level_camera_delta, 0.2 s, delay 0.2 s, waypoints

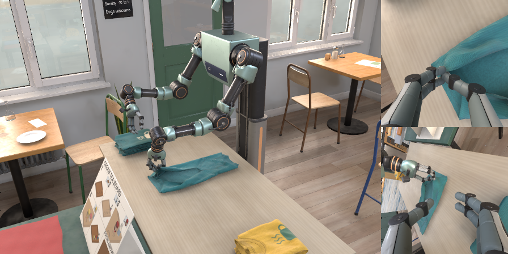R -318 839 1739, 29 69 -66, -69 64 36, 40, tips 0 -29 146, 12 28 147, -12 28 147. L -212 965 1537, -14 94 32, 98 17 -6, 0, tips 0 3 142, 12 -5 145, -12 -6 145. Base. Camera 1035, -2 43 90, 100 4 0

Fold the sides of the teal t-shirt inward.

R500500500499500499501t500500500i500500500m500500500 L506514484491509499500t500485491i500514493m500513494 B500500500
